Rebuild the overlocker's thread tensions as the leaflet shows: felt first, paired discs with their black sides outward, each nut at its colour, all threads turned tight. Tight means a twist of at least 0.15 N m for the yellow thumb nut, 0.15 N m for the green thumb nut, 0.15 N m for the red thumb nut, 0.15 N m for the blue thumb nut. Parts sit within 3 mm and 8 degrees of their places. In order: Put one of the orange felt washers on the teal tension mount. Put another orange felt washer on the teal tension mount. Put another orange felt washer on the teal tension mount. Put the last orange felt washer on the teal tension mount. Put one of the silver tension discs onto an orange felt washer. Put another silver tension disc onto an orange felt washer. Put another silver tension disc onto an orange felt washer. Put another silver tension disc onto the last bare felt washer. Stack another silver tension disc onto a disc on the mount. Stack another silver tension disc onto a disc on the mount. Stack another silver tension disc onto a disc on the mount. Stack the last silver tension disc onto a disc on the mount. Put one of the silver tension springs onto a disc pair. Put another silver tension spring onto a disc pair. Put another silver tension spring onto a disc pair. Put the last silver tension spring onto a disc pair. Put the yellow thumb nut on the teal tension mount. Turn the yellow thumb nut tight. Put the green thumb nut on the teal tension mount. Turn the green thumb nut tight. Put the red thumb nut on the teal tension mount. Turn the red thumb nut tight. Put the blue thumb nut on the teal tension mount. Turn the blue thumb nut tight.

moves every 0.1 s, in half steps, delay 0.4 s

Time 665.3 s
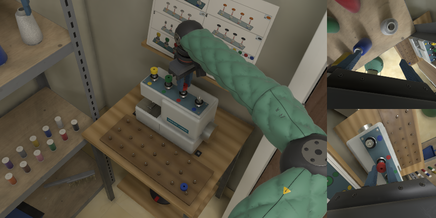C550 R525688431500600500424500436024e573614314 L400616428500600500600500508110e320579329

hold
hold
hold
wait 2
R496494498502476499500
R496494498502434499500
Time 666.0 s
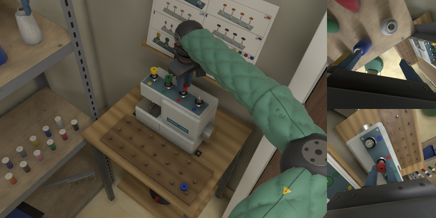C550 R525688431500600500423500436032e573614314 L400616428500600500600500508110e320579329

R498496497499402498500e487518520
R498498497499394498500
R498496497500394500500e489516517
R499496496500392500500
R501494497500390500500e490514514
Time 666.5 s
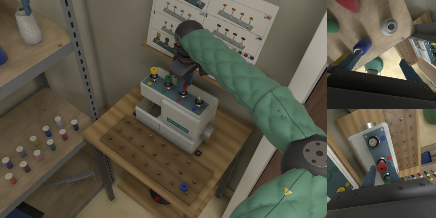C550 R525687431500600500439500421033e574615314 L400616428500600500600500508110e320579329

R499496498500392500500
R497494499500392500500e488516518
R498498497500390500500
R498496497500390500500e490514514
R498496497500390500500
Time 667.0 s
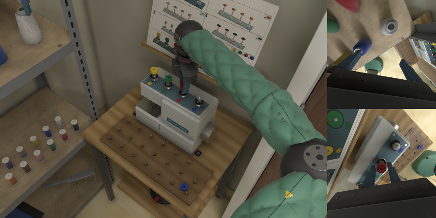C550 R525688431500600500530500405033e574618314 L400616428500600500600500508110e320579329

R497494499500392500500e486512519
R499496498500392500500
R498496497502392499500e488512518
R498498497502392499500
R496496498500392500500e486514519
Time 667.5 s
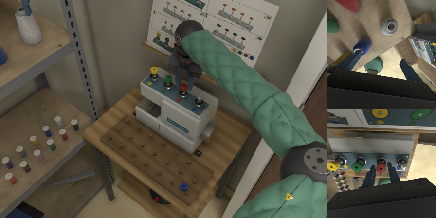C550 R525687431500600500596500472033e575620314 L400616428500600500600500508110e320579329

R498496497500392500500
R498496497500390500500e486510519
R501496497502392499500
R499494498502392499500e488510515
R498496497500392500500
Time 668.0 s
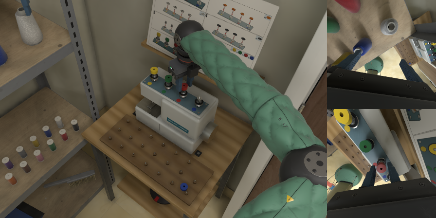C550 R525688431500600500578500563033e575622314 L400616428500600500600500508110e320579329

R498496497500390500500e486512519
R499496498500390500500
R499494498502390499500e488510515
R498496497502392499500
R498496497500392500500e488512515
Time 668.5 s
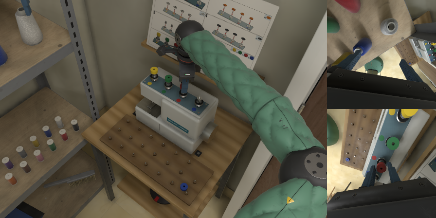C550 R525687431500600500491500600033e576624314 L400616428500600500600500508110e320579329

R498496497500390500500
R499496498500392500500e487508516
R498498497500390500500
R499496498502414499500
R498496497502456499500
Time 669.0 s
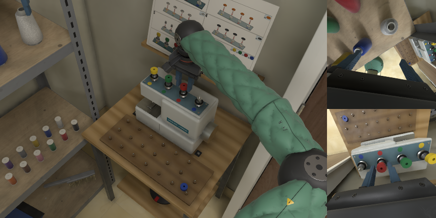C550 R525688431500600500412500548033e576626314 L400616428500600500600500508110e320579329

R498494497500488500500
hold
hold
R499496498500500500493
hold
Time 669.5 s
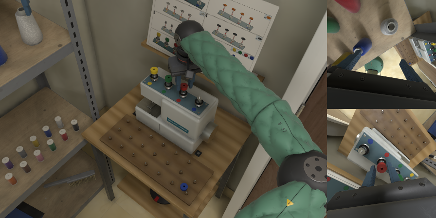C550 R525688431500600500404500473033e576627314 L400616428500600500600500508110e320579329

hold
R499496498502500499493
hold
R499496498500500500493
R499496498500524500500e485500517
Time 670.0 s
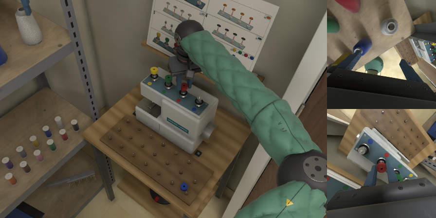C550 R525688431500600499404500472026e576627314 L400616428500600500600500508110e320579329

R499496498500566500500
R499496498500598500500e485498517
R499496498500608500500
R499496498500608500500e487500513
R499496498500612500500
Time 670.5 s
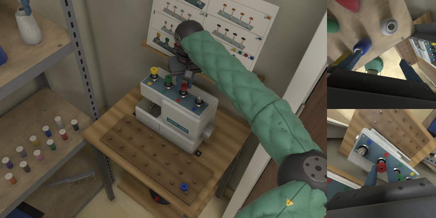C550 R525688431500600500401500483026e576627314 L400616428500600500600500508110e320579329

R499496498500610500500e486496514
R499496498500612500500
R499496498500610500500e485498517
R499496498500610500500
R499496498500610500500e486494514
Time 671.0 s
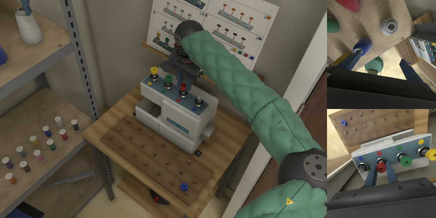C550 R525688431500600500423500563026e576626314 L400616428500600500600500508110e320579329

R499496498500612500500
R499496498500612500500
R499496498500610500500e485500517
R499496498500608500500
R499496498500608500500e483496518
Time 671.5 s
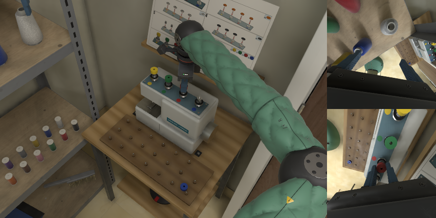C550 R525688431500600500519500598026e576624314 L400616428500600500600500508110e320579329

R499496498500608500500
R499496498500610500500e483496518
R499496498500610500500
R499496498500610500500e484494515
R499496498500610500500
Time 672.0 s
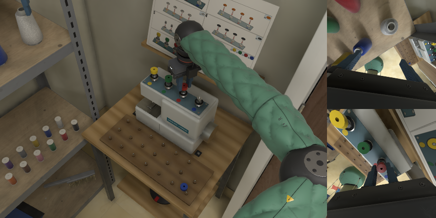C550 R525688431500600500592500538026e575622314 L400616428500600500600500508110e320579329

R499496498500610500500e483498518
R499496498500610500500e483498518
R499496498500608500500e482492517
R499496498500610500500
R499496498500610500500e484496515
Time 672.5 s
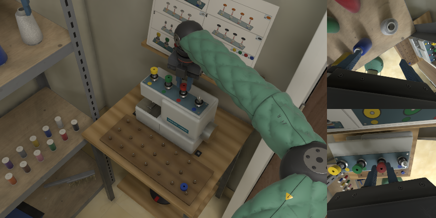C550 R525688431500600500583500445026e575620314 L400616428500600500600500508110e320579329

R499496498500612500500
R499496498500610500500e484494515
R499496498500610500500
R499496498500608500500e482494517
R499496498500584500500
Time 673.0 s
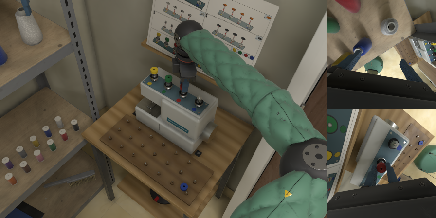C550 R525688431500600500501500400026e574617314 L400616428500600500600500508110e320579329

R499496498500546500500
hold
hold
hold
R499496498500500500510
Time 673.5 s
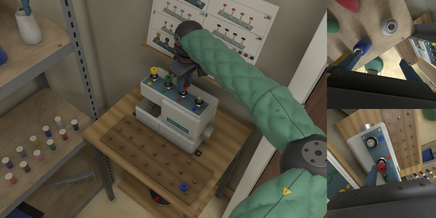C550 R525688431500600500427500431026e573614314 L400616428500600500600500508110e320580329

R499496498500500500507
hold
hold
R498496497500476500500
R498494497500434500500e488512518
R498496497500404500500
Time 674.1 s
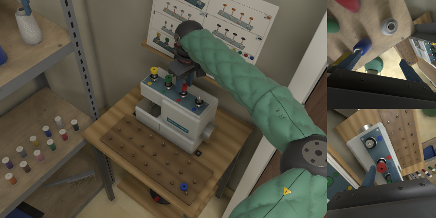C550 R525688431500600500423500436036e573614314 L400616428500600500600500508110e320580329

R498496497502392499500e489514517
R498498497502390499500
R499494498500390500500
R501496497500392500500e489516517
R498496497500392500500
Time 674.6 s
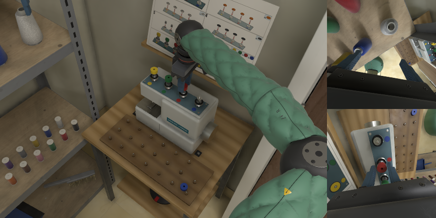C550 R525688431500600500454500411033e573615314 L400616428500600500600500508110e320579329

R498494497500390500500
R498496497500392500500e488516518
R499496498500392500500
R496496498502390499500e488512518
R498498497502392499500
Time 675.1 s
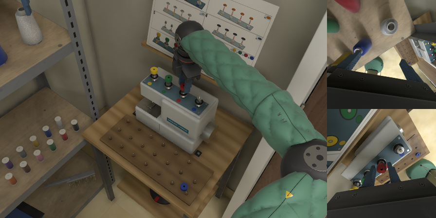C550 R525688431500600500548500412033e574618314 L400616428500600500600500508110e320579329

R498496497500392500500e488514518
R499496498500392500500
R499496498500392500500e486512519
R498496497502392499500
R496494498502390499500e486510519
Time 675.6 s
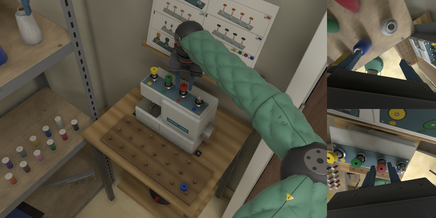C550 R525688431500600500600500490033e575621314 L400616428500600500600500508110e320579329

R498496497500392500500
R499494498500392500500e486512519
R501496497502390499500
R498496497502394499500e488510515
R498498497500392500500
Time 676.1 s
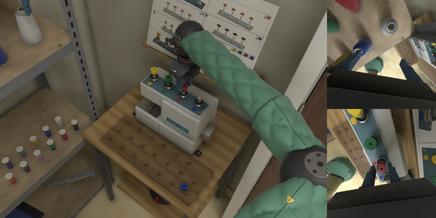C550 R525688431500600500563500577033e576623314 L400616428500600500600500508110e320579329

R498494497500390500500e486512519
R499496498502390499500
R499494498502392499500e486510519
R498496497500390500500
R498496497500392500500e488512515
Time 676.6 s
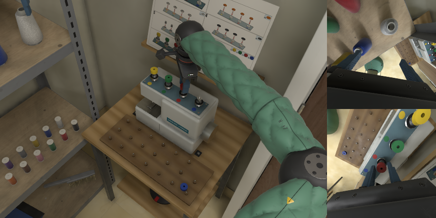C550 R525688431499600500472500596033e576624314 L400616428500600500600500508110e320579329

R498498497500392500500
R499496498502392499500e487506516
R499496498502414499500
R498494497500456500500
R498496497
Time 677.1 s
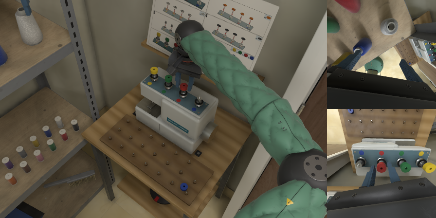C550 R525688431500600500405500530033e576626314 L400616428500600500600500508110e320579329

hold
hold
R498496497500502500493
hold
hold
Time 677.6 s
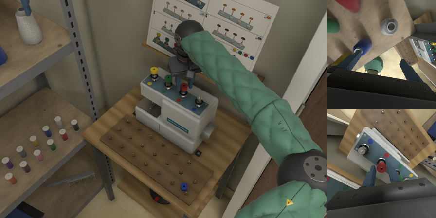C550 R525688431500600499404500472033e576627314 L400616428500600500600500508110e320579329

R499496498502500499493
R499496498502500499492
hold
R499496498500522500500
R499496498500564500500
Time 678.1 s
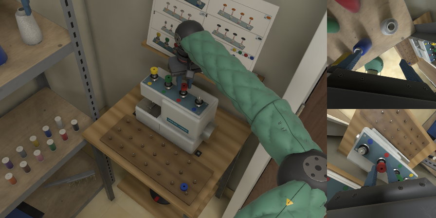C550 R525688431500600499404500473026e576627314 L400616428500600500600500508110e320580329

R499496498500596500500e485498517
R499496498500608500500
R499496498500610500500e485496517
R499496498500610500500
R499496498500608500500e485498517
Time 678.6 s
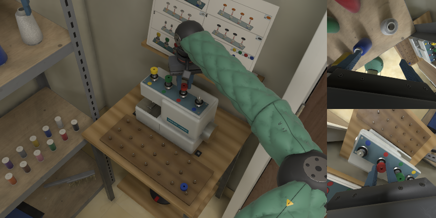C550 R525688431500600500400500493024e576627314 L400616428500600500600500508110e320580329

R499496498500608500500
R499496498500610500500e485500517
R499496498498610501500
R499496498498608501500e483496518
R499496498498610501500
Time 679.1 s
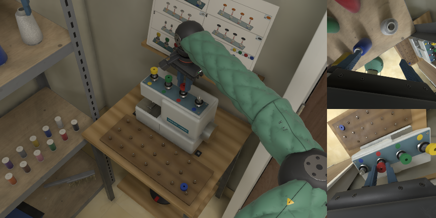C550 R525688431500600500437500578024e576625314 L400616428500600500600500508110e320579329

R499496498500610500500e483496518
R499496498500610500500
R499496498498610501500e483496518
R499496498498610501500
R499496498500608500500e483496518
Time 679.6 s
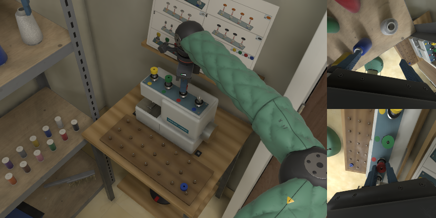C550 R525688431500600500529500596024e576624314 L400616428500600500600500508110e320579329

R499496498500610500500
R499496498500610500500e484494515
R499496498500610500500
R499496498500608500500
R499496498500608500500e486498514
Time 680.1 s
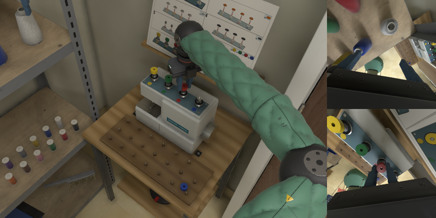C550 R525688431500600500596500529024e575622314 L400616428500600500600500508110e320579329

R499496498500610500500
R499496498500608500500e484494515
R499496498500610500500
R499496498500608500500e482494519
R499496498500608500500
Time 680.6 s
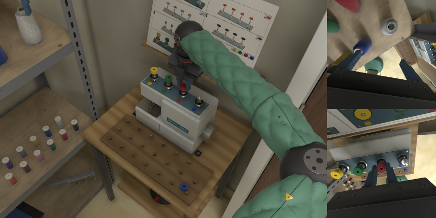C550 R525688431500600500577500437024e575620314 L400616428500600500600500508110e320579329

R499496498500610500500e482494519
R499496498500608500500
R499496498500610500500e482496519
R499496498500586500500
R499496498500544500500
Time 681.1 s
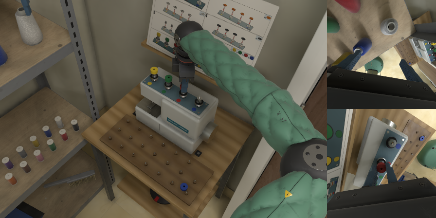C550 R525688431500600500491500400024e574617314 L400616428500600500600500508110e320579329

hold
hold
hold
R499496498500498500510
R499496498500498500509
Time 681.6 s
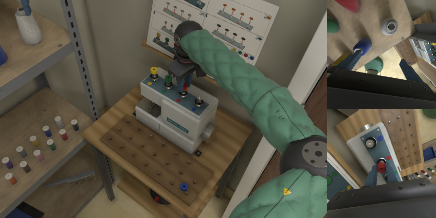C550 R525688431500600500424500435024e573615314 L400616428500600500600500508110e320580329

hold
hold
R498494497500476500500e487504516
R498494497500434500500
R498494497500404500500e489516517
R498498497500394500500
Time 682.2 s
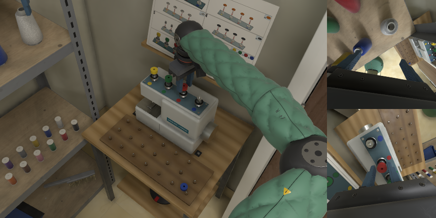C550 R525688431500600500423500436033e573615314 L400616428500600500600500508110e320579329

R499496498500392500500e490516514
R498498497500390500500
R498496497500392500500e490514514
R498496497500392500500
R499494498500390500500e488514518
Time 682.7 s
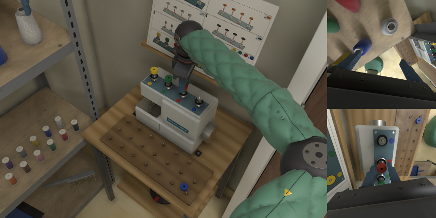C550 R525688431500600500471500404033e574616314 L400616428500600500600500508110e320579329

R499496498500390500500
R499496498500392500500e488514518
R498496497500392500500
R498496497502392499500e488512518
R498496497502390499500
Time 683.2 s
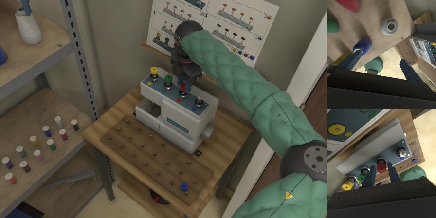C550 R525688431500600500564500423033e575619314 L400616428500600500600500508110e320579329

R496494498500392500500e486512519
R498496497500390500500
R499496498500390500500e488516518
R499498498500392500500
R497494499502392499500e486510519
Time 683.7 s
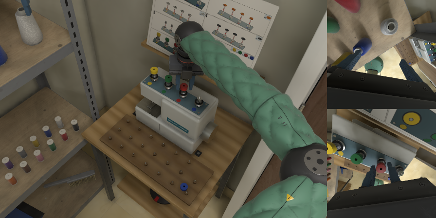C550 R525688431500600500600500500033e575621314 L400616428500600500600500508110e320579329

R498496497502392499500
R498494497502390499500e488510515
R499498496500390500500
R498496497500392500500e486512519
R498498497500392500500
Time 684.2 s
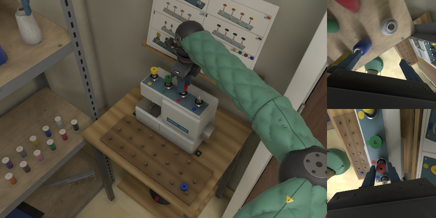C550 R525688431499600500556500583033e575624314 L400616428500600500600500508110e320579329

R497494499502390499500e487506516
R499496498502390499500
R498494497500392500500
R499496496500392500500e488512515
R499496498502392499500
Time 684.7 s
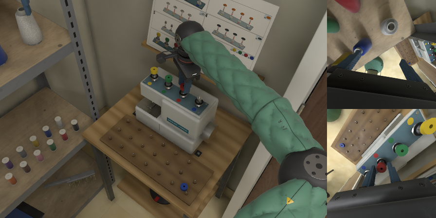C550 R525688431499600500454500589033e576625314 L400616428500600500600500508110e320579329

R499496498502390499500e487506516
R498496497500414500500
R498494497500456500500
R498496497
hold
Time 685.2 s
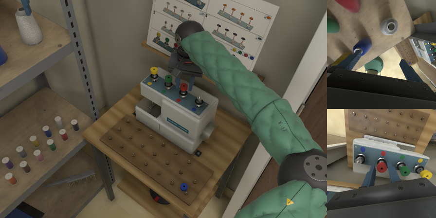C550 R525688431500600500401500512033e576626314 L400616428500600500600500508110e320579329

hold
R499496498500500500493
hold
R498496497500500500493
hold
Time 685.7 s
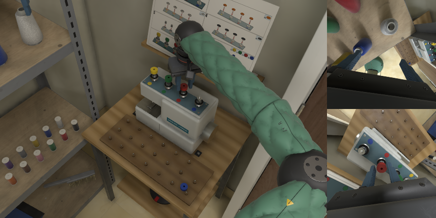C550 R525688431500600500404500473033e576627314 L400616428500600500600500508110e320579329

hold
R499496498500500500493
R499496498500524500500
R499496498500564500500
R499496498500594500500e485498517
R499496498500608500500
R499496498500610500500
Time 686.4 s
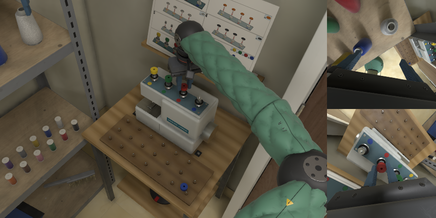C550 R525688431500600500404500473026e576627314 L400616428500600500600500508110e320579329

R499496498500608500500e485500517
R499496498500608500500
R499496498500608500500e485498517
R499496498500610500500
R499496498500610500500e483494518
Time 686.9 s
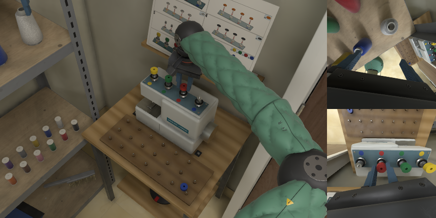C550 R525688431500600500412500548025e576626314 L400616428500600500600500508110e320579329

R499496498500608500500
R499496498500610500500
R499496498500606500500e485500517
R499496498500608500500
R499496498500610500500e483496518
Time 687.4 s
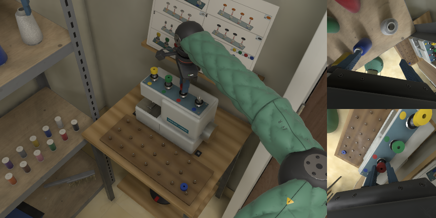C550 R525688431500600500480500598025e576624314 L400616428500600500600500508110e320579329

R499496498500610500500
R499496498500608500500e483496518
R499496498500608500500
R499496498500608500500e483498518
R499496498501610502500e486496514
